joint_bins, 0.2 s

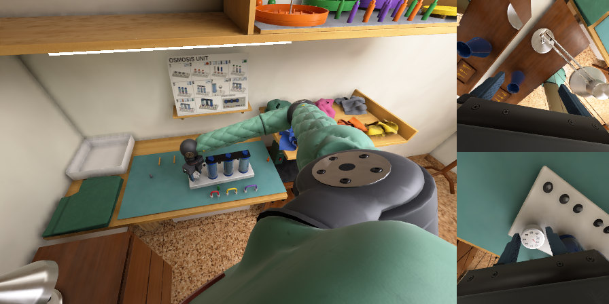R joints 55 57 -85 110 -117 74 41, 638 -300 76, 0 -1 -100, 25 -97 1, 51. L joints 26 105 -21 134 104 -85 37, 470 496 513, 0 0 -100, 0 -100 0, 110. Torso joints 919. Base. Head -43 46. Camera 118 -52 839, 50 -47 -72, -68 -73 0

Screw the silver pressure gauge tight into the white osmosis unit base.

134 129 120 129 129 125 54 133 129 129 127 128 128 129 128 255 128 128 128 128 128 128
